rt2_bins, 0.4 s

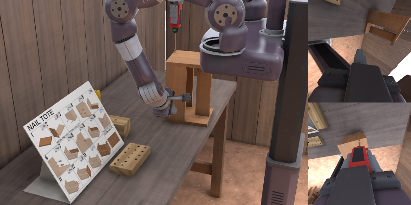R 400 -411 1209, 1 -1 -100, 1 -100 1, 46. L 248 71 1006, -5 -77 -63, 4 -64 77, 0. Base. Camera -185 1350 1663, 33 -84 -42, -93 -36 0

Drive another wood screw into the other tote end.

0 128 128 127 128 128 128 157 128 128 128 128 128 128 255 128 128 128
